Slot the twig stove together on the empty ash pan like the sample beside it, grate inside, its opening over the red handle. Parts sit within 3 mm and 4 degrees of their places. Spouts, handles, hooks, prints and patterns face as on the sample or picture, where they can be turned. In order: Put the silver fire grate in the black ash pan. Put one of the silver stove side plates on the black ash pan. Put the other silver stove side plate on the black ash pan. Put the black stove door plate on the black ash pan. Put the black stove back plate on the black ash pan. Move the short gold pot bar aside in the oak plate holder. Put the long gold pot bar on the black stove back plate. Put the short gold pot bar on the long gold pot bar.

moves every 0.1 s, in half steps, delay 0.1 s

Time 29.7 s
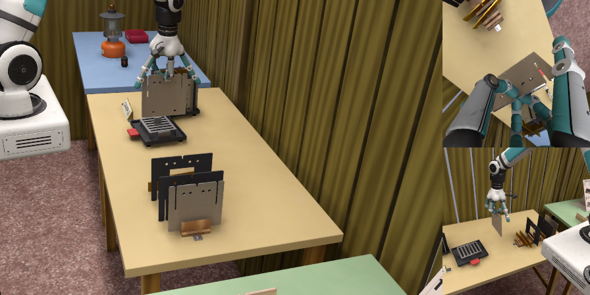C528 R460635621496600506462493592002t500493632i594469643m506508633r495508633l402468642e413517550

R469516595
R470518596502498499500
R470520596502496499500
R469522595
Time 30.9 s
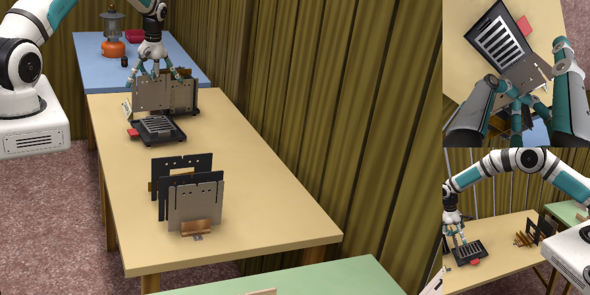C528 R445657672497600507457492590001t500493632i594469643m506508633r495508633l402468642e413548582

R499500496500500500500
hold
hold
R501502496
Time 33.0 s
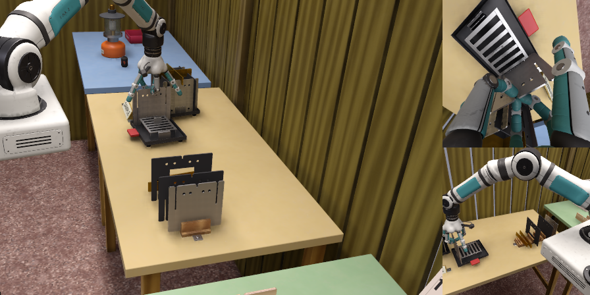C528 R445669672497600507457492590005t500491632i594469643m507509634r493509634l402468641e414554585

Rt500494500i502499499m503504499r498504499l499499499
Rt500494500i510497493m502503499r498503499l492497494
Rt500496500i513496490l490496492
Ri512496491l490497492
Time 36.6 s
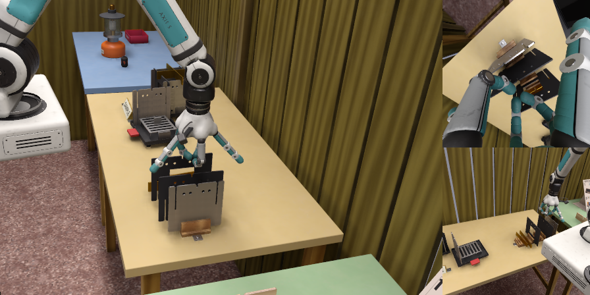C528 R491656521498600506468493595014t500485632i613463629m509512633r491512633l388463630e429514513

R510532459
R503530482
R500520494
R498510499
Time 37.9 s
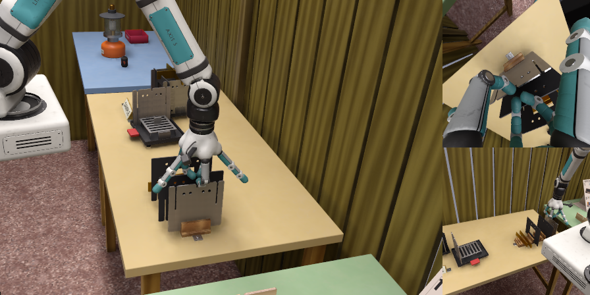C528 R493663516498600505469495595014t500485632i613463629m509512633r491512633l388463630e434518511

R498498499
R498500499
R498506499
R498514499
R498522499
R498526499t500501500m498498499r501499500
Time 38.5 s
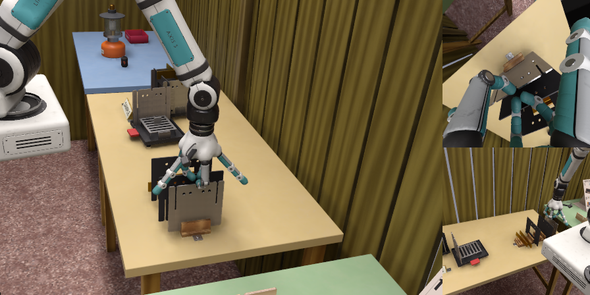C528 R493666516498600505469495595014t500485632i613463629m509512633r491512633l388463630e437520511

R498524499t500504500m496496499r503496500
R498518499
R496508499t500504501m497496500r503496500
Rt500505501m497496500r504496500
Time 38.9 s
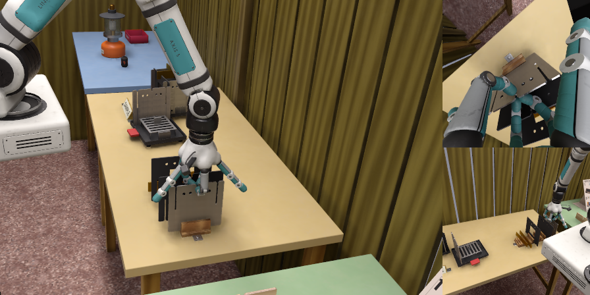C528 R493671516498600505469495595007t500489632i613463629m507509633r493509633l388463630e440522512

Rt500505500m496496501r504495500
Rt500501499m498499499r504496500
Rt500507493i498501502m494494493r506494493l501501501
Rt500514486i496502504m490488486r510488485l504502503
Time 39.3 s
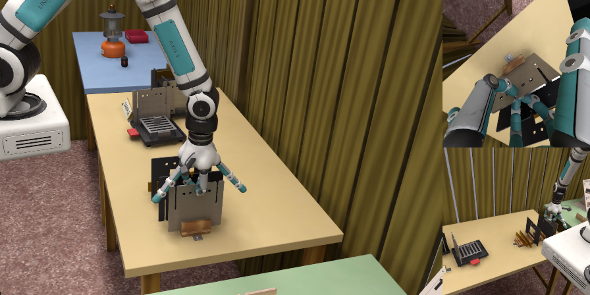C528 R493671516498600505469495595003t500491634i613463629m506507635r494507636l388463630e440522512

Rt500519480i493502506m488485481r512485479l507502506
R501488498t500519482i493502506r511485482l506502505
R499474498502500501500i493502505m488484482r511484482l506502505
R498450499506500502500i494502505l506502505
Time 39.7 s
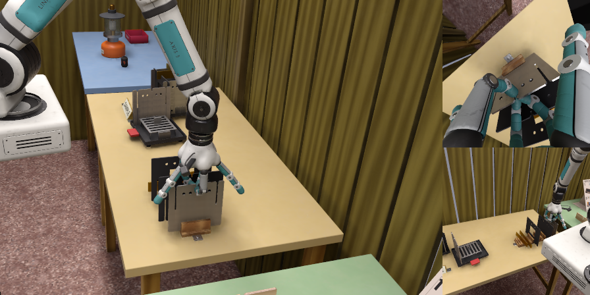C528 R493670516498600505469494595001t500492632i606465635m505507633r495507634l394466635e438521511

R498424499506500502500t500519481i494502505r511484481l506502504
R498406501504500501500i494502504r512484480l506502504
R496396505i497501502m488483481
R493394517i498501501l505502503
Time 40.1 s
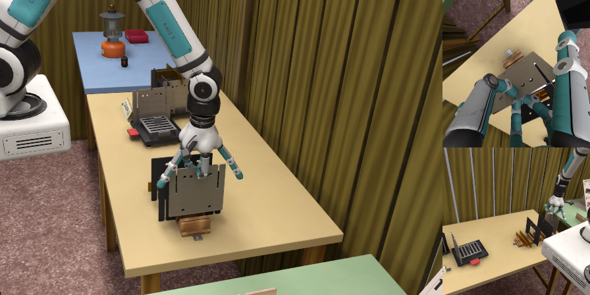C528 R492653517497600509469491595001t500492632i599468641m506507634r495507634l401468640e425512511

R491398531i497501502l505502503
R486412550500498500500
R481428567500496500500i497501502l504501502
R476454585
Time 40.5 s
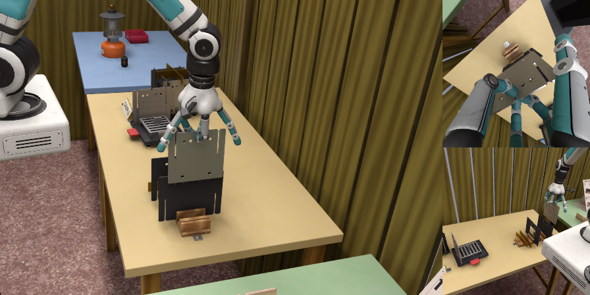C528 R490632525497600508468491594001t500492632i596469642m506507634r495507634l406470643e411507513

R473478594499498502500
R472500598499496502500l502501501
R474512599
R474518599502496501500
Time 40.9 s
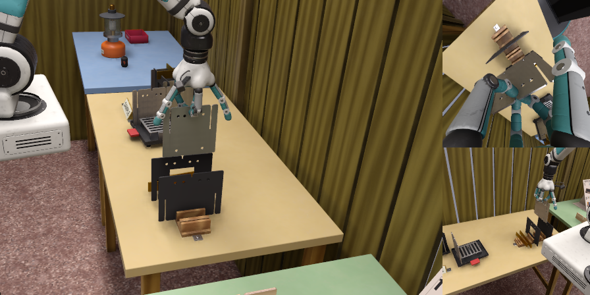C528 R484629547496600507466492594001t500492632i595469643m506507634r495507634l408470644e409506519

R472518598l502500501
R472518598500498500500
R472518596501496498500
R474520597
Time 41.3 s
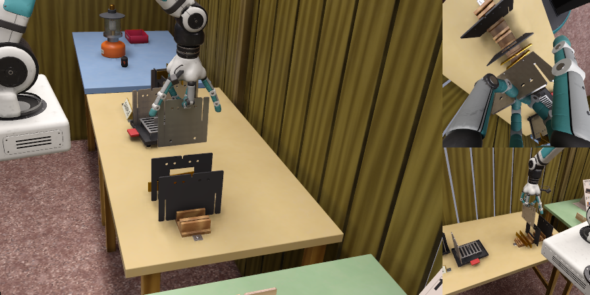C528 R478634569496600506464493593001t500492632i595469643m506507634r495507634l410471645e412509527

R474518597502498501500
R472518598502496501500
R472518596
R474518597502498501500
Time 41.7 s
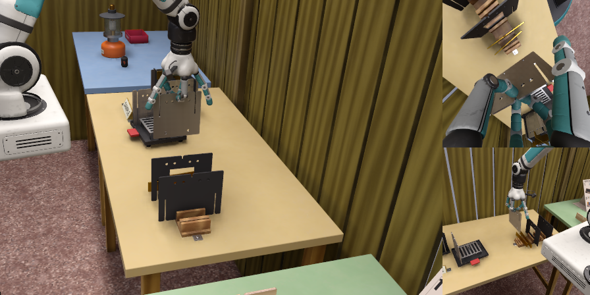C528 R473639592496600506462493592001t500492632i595469643m506507634r495507634l411471645e415513537

R474518597502496501500
R474518597
R473518594502498499500
R474520592504496499500
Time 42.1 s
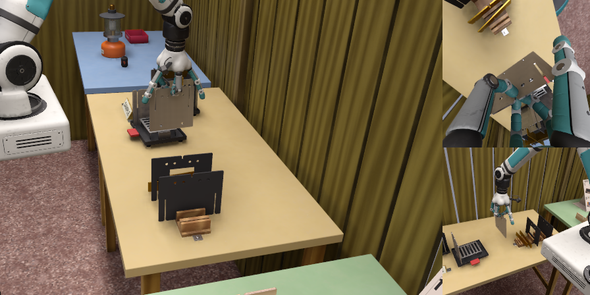C528 R467644614496600506460492591001t500492632i595469643m506507634r495507634l411471645e418519550

R475524588
R476528585502498501500
R478532575502498501500
R485536554
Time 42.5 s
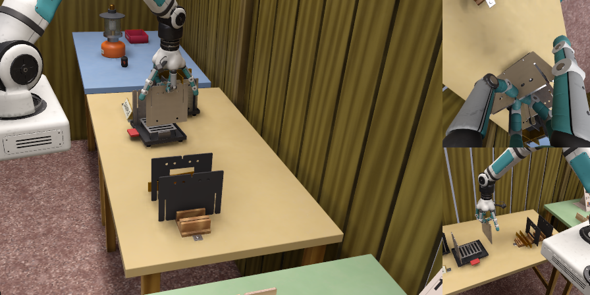C528 R461651634496600507458492590001t500492632i595469643m506507634r495507634l411471645e419528563

R491536531502498499500
R497526512
R500514500
R501504496
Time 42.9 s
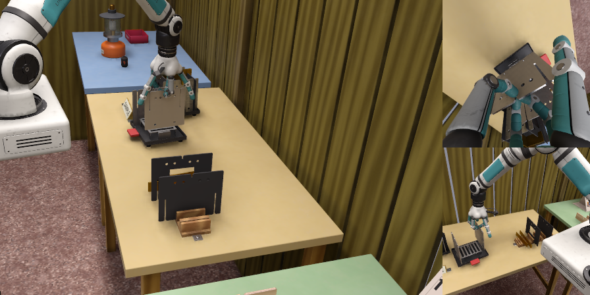C528 R460659641496600508457491590001t500492632i595469643m506507634r495507634l411471645e420533567

hold
hold
hold
Rm489483481
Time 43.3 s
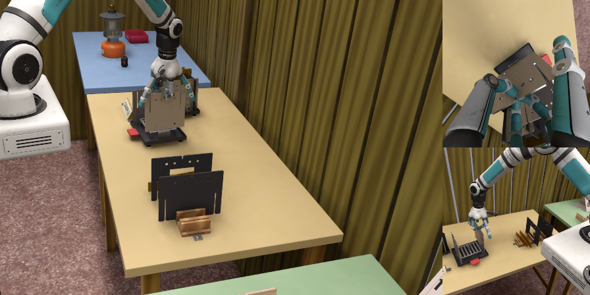C528 R460660641496600508457491590001t500492632i595469643m506507634r495507634l411471645e420533567

hold
R499494496
hold
R499494496
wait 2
R499502496
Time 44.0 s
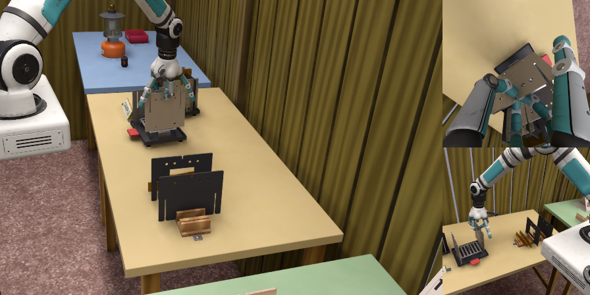C528 R460659641496600508457491590001t500492632i595469643m506507634r495507634l411471645e420533567

R499508498499500502500
R499512498
R499514498502500501500
R497518495
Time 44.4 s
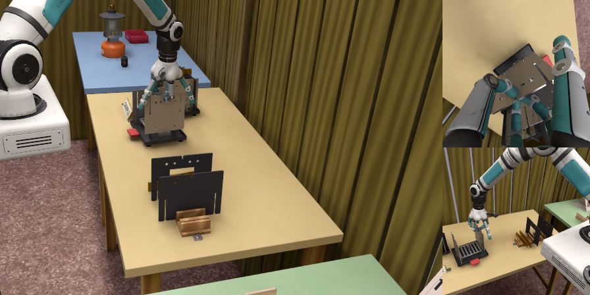C528 R460663641495600508457490590001t500492632i595469643m506507634r495507634l411471645e421535568

R499518496
R501518498
R499516498
R499514498
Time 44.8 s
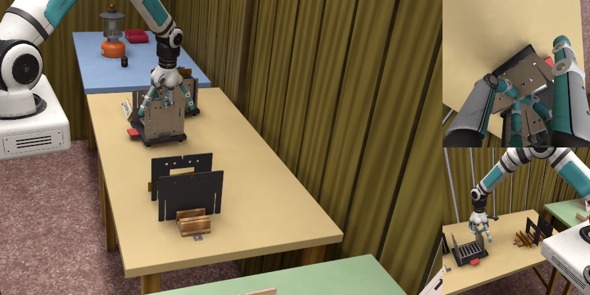C528 R460668641495600509457490590001t500492632i595469643m506507634r495507634l411471645e422538570

R499508498
hold
R499498496
hold
hold
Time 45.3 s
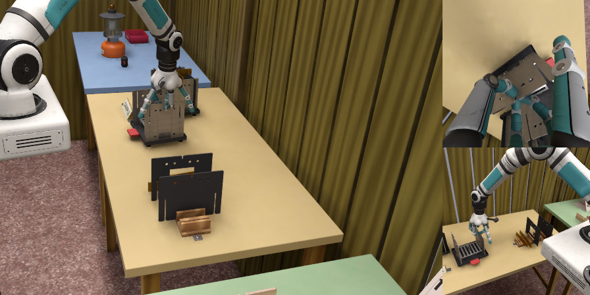C528 R460670641495600509457490590001t500492632i595469643m506507634r495507634l411471645e423539571

R499500498t500515487m492486487r509487486
R499498498t500505496m497495496r504495496
Rt500499500m500500501r500501500
Rm500501500r500501500
Rt500499500m501501500r499501500
Rt500499499m501501499r499501499
Rt500497499m502502499r499502499
Rt500493500i506498496m502504499r497505499l492498496
Rt500495500i510497493r498504499l487496492
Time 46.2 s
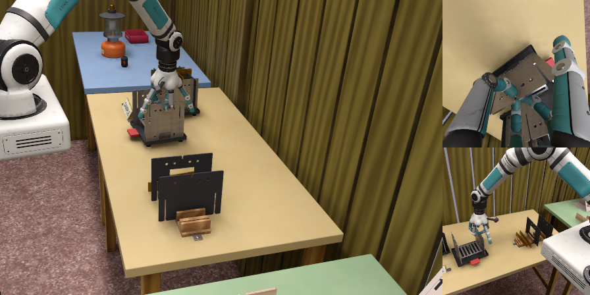C528 R460670641495600509457490590007t500489632i595469643m508509633r493509634l410471645e423539571

Rt500498501i513496490r499502499l487496492
R499496498i512496491l488496491
R499486498i509497493l488496491
R500472494l491497492
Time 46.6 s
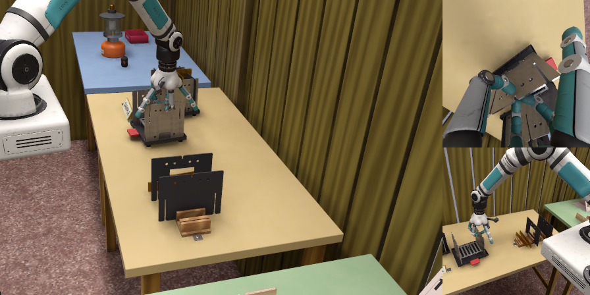C528 R460669641495600509457490590014t500485633i609465633m509512633r491512633l396466636e422538570

R502454484500502500500i502499498l494498495
R507444467i501499499
R514454435500502500500i502499498l497499497
R521472406498504499500
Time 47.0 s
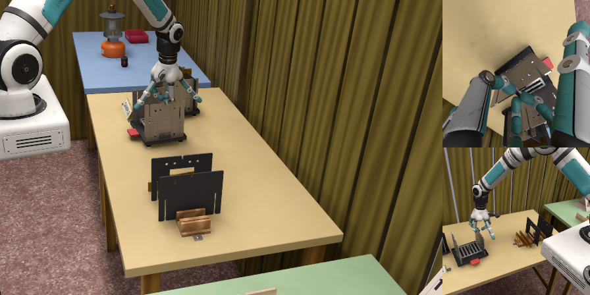C528 R461660636495600509458490590014t500485633i611464631m509512633r491512633l389464631e421530563

R525482393498504499500l499500499
R525484393498504499500l498500498
R525488393498504499500
R525492393499504498500
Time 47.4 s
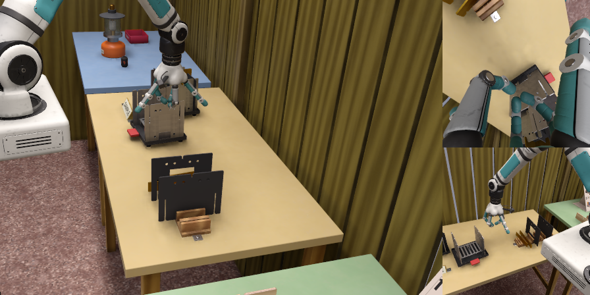C528 R467656612496600508461491592014t500485633i613463629m509512633r491512633l389464631e421521551

R525492393496506499500l497499497
R525492393496506499500
R525496393
R523496392498504499500l498499498
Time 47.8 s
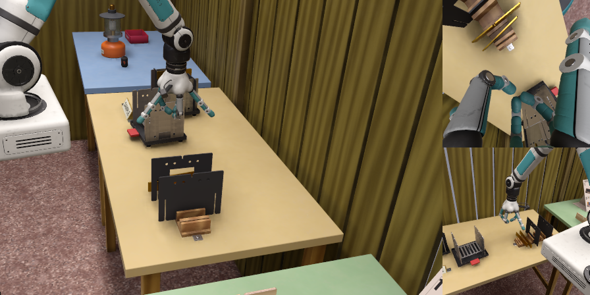C528 R472655589497600507464492593014t500485633i613463629m509512633r491512633l388464630e421516539

R525498393496506499500
R525502393
R524504395498504499500l500500499
R522508402498504499500
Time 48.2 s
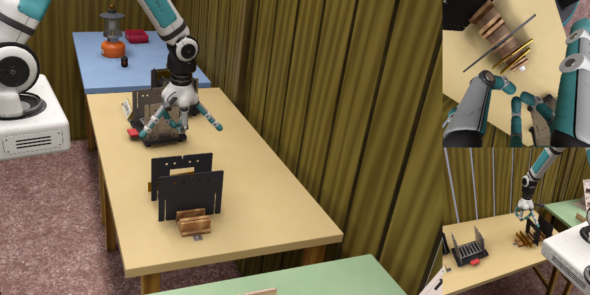C528 R478655565498600506467494594014t500485633i613463629m509512633r491512633l387463629e423513529

R516522430498504499500
R510534457l497499497
R504530480l496499496
R500520494
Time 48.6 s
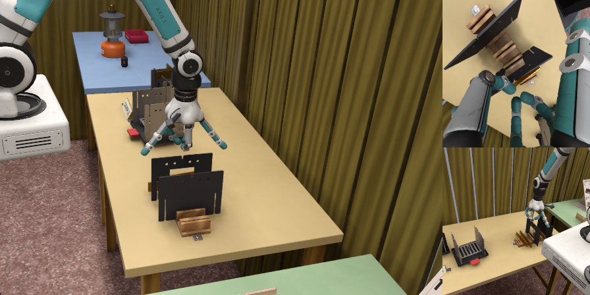C528 R481661551498600506469494595014t500485633i613463629m509512633r491512633l390465632e428516527

R496510499l496499496
hold
hold
hold
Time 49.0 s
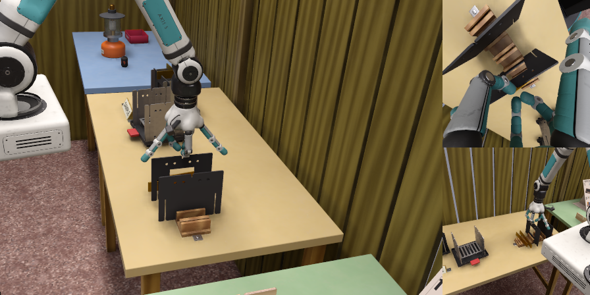C528 R481663551498600505469494595014t500485633i613463629m509512633r491512633l389464631e428516527

R501498498
hold
R501500498
hold
hold
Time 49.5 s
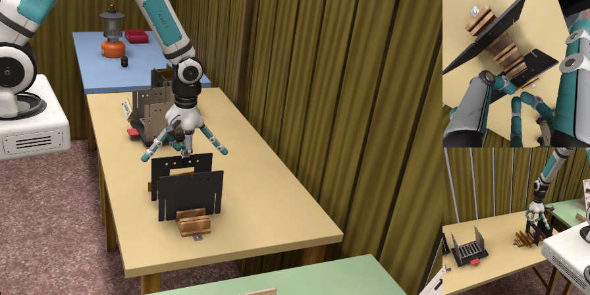C528 R481663551498600505469494595014t500485633i613463629m509512633r491512633l389464631e429516527

hold
R500506500
R500514500
R498524499
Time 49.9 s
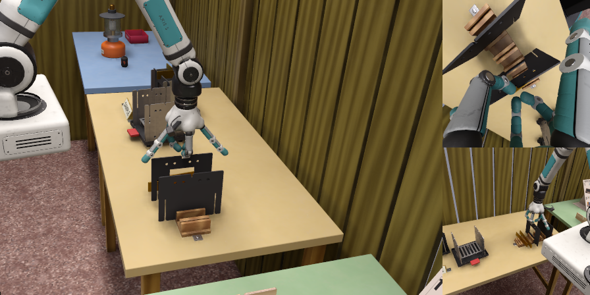C528 R481665552498600505469495595014t500485633i613463629m509512633r491512633l389464631e430517528

R499528498t500502500m498498500r501498500l498499498
R499526498t500505500m496496500r503496500
R499518498t500505500m496495500r503496500
R499508498t500505499m497495499r503495499
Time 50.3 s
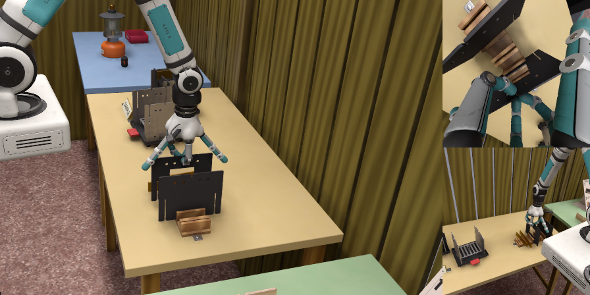C528 R481671552498600505469494595006t500489633i613463629m507509634r493509633l389464631e434520530

Rt500505500m496494500r504495500
Rt500501500m496496500r504497500
Rt500507494i499501501m494494493r506495494l501500500
Rt500514486i496502504m490489485r509489486l503501502
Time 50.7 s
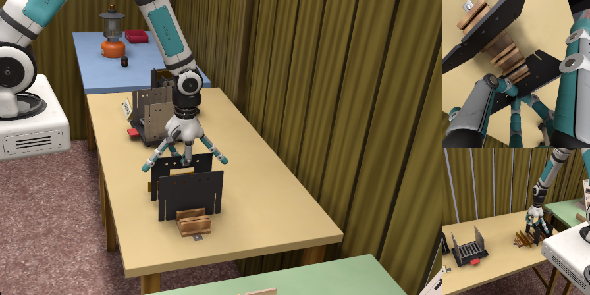C528 R481671552498600505469494595002t500491633i612463630m506506635r494507635l389464631e434520530

Rt500519480i493502506m488485479r512485480l506502505
Rl505502504
Rt500519482i494502505m488483481r513484482l504501503
Ri494502505l502501502
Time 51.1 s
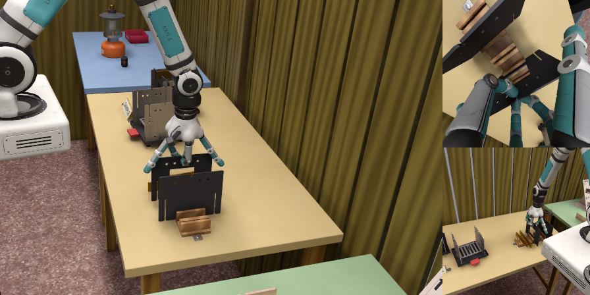C528 R481671552498600505469494595001t500492632i606465635m505507634r494507633l399467639e434520530

R497496497i494502505l501500500
hold
hold
Rm488483480r512483481l505501503
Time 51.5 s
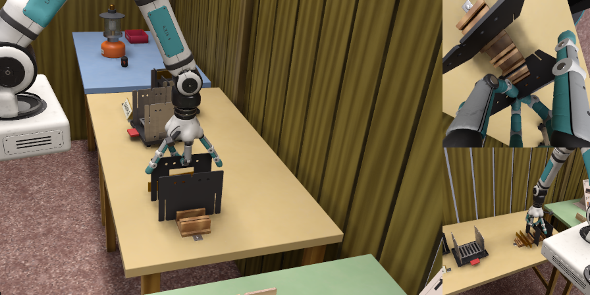C528 R481671552498600505469494595001t500492632i600467640m505507634r494507634l401468640e434520529

Rl507502504
R499492498
R499482498
R499462498504500501500l503501502
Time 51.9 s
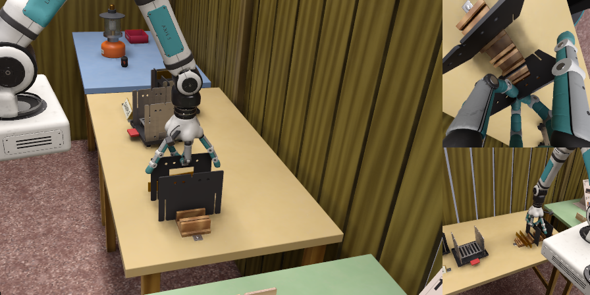C528 R481670552498600505469494595001t500492632i600467640m505507634r494507634l407470643e433519529

R499440498506500502500
R493428510504492501500
R484426533502478501500
R477434552500468500500l499500499
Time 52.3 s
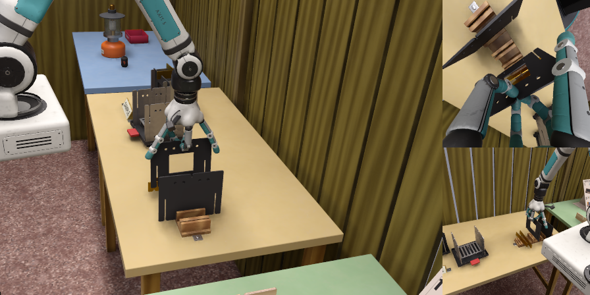C528 R479656555497600508462491592001t500493632i600467640m505507634r494507634l409470645e423513526

R474446561500466500500
R471456566500464500500
R470458568500464500500l502501500
R469460570500464500500
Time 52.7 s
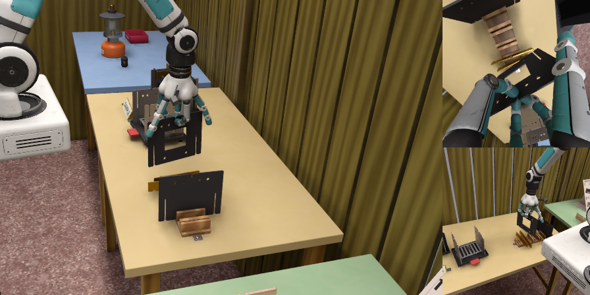C528 R473646570495600506438492578001t500493632i600467640m505507634r494507634l409470644e415510529

R469462570502464501500
R467462570501464502500
R469462572499464502500
R469466572500464500500
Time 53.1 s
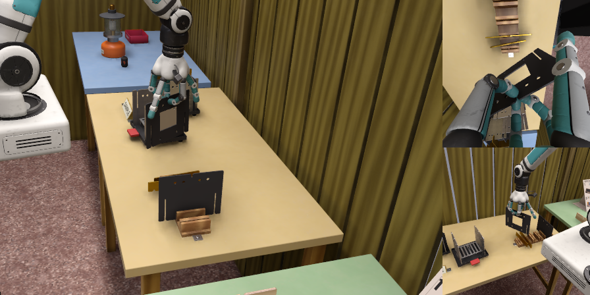C528 R466638587493600504419492558001t500493632i600467640m505507634r494507634l411471644e411510533

R467468572502464501500
R467468572502464501500
R468466574500464500500
R468468574500464500500
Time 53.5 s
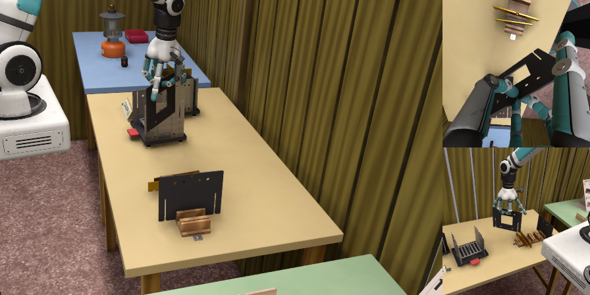C528 R459631604492600501406492533001t500493632i600467640m505507634r494507634l411471644e409511539

R466468574502464501500
R467470572502464501500
R468472574502464501500
R468474574502464501500
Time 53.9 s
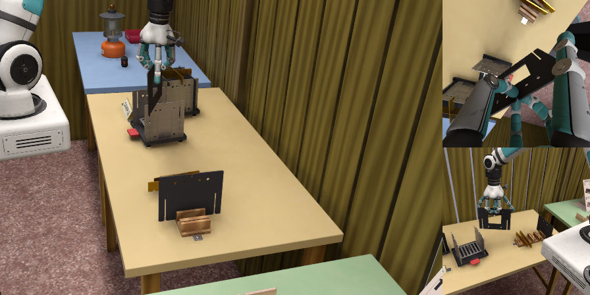C528 R452626621492600499400492505001t500493632i600467640m505507634r494507634l411471644e408514546

R466476574502464501500
R466480574499464502500
R466486574499466502500
R469494570502466501500
